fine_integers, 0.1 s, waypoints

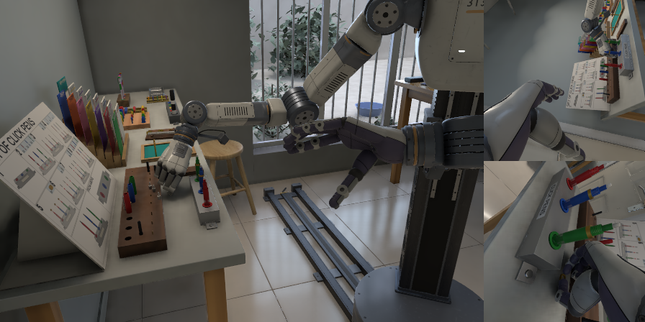R 352 -724 -1, 15 -39 -91, 94 35 0, 2, tips 17 34 106, 18 58 108, 7 44 74, -10 40 66, -22 39 59. L 563 -298 208, 48 -71 -52, 51 71 -49, 96, tips 15 12 123, 21 -106 124, 4 -106 125, -13 -107 122, -28 -104 102. Base. Camera 1085 -207 453, -85 -35 -39, -36 93 -4
35243,-72401,-70,15753,22799,-3381,185,1718,3371,10643,1836,5755,10793,653,4357,7378,-983,4034,6577,-2160,3917,5913,56321,-29812,20825,4129,22224,-9056,9600,1509,1199,12309,2107,-10567,12423,400,-10621,12530,-1252,-10690,12154,-2813,-10439,10221,0,0,0

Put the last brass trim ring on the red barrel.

35243,-72401,730,15800,22858,-3325,21,1817,3571,10543,1828,5608,10711,656,4362,6979,-982,4036,6182,-2119,4019,5638,56302,-29903,20814,4144,22330,-9051,9600,1509,1199,12309,2107,-10565,12423,400,-10620,12530,-1252,-10689,12154,-2813,-10438,10221,6,6,-1
